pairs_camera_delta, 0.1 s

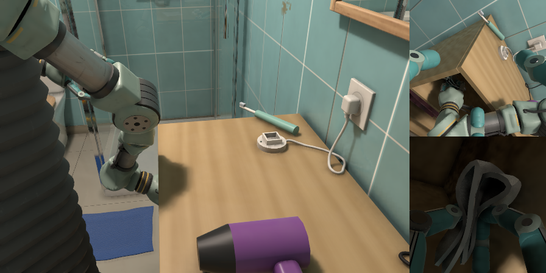R -18 185 941, 90 36 25, -44 78 44, 7, tips 0 -18 147, 8 6 146, -3 7 144. L -271 -152 906, 95 23 22, 31 -83 -47, 89, tips 0 53 147, 46 -26 147, -45 -27 147. Camera 1288, -2 -86 -51

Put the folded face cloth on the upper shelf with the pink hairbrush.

R: position x=-8 y=+25 z=+14 rotation rx=-0.1 ry=-3.2 rz=+2.5 grip=-7 thumb thumb_x=+0 thumb_y=+18 thumb_z=-9 index index_x=-17 index_y=-12 index_z=-12 middle middle_x=+12 middle_y=-12 middle_z=-10 | L: position x=+0 y=+0 z=+0 rotation rx=+0.1 ry=+0.0 rz=+0.0 grip=+1 thumb thumb_x=+0 thumb_y=+0 thumb_z=+0 index index_x=+0 index_y=+0 index_z=+0 middle middle_x=+0 middle_y=+0 middle_z=+0
